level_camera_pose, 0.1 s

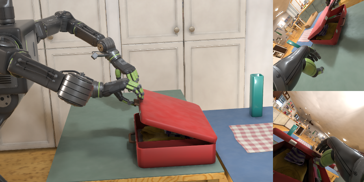R -20 481 1557, 72 69 3, 69 -72 2, 23, tips 15 27 124, 21 66 125, 4 65 125, -13 67 122, -27 69 109. L -72 527 1890, 8 100 0, -77 6 63, 30, tips 15 -24 124, 21 -69 125, 4 -70 125, -12 -70 122, -28 -72 109. Base. Camera 672, -1 28 96, 100 5 0
R495620639572569503569428502023t500500500i500500500m500500500r500500500l500500500 L482632723508600500423506563030t500500500i500500500m500500500r500500500l500500500 B500500500

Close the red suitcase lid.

R494622639573569503569427502022t500502500m500499500r500500499l500501499 Li500499500l501500500
